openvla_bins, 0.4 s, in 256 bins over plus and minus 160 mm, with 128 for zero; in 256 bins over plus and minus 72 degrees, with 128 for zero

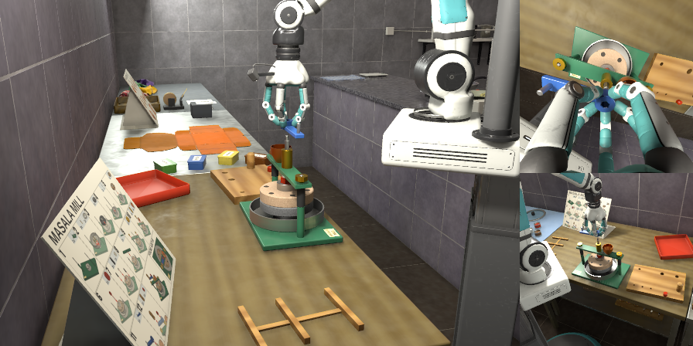R 68 -132 1234, 0 96 28, 39 -26 88, 26, tips 0 -23 147, 19 -7 145, 11 16 145, -13 16 146, -23 -4 146. Base. Camera 1375, -1 -95 -30

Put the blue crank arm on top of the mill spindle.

128 142 133 126 129 131 17 128 128 128 129 128 129 128 128 128 129 128 128 128 128 128 128 128 128
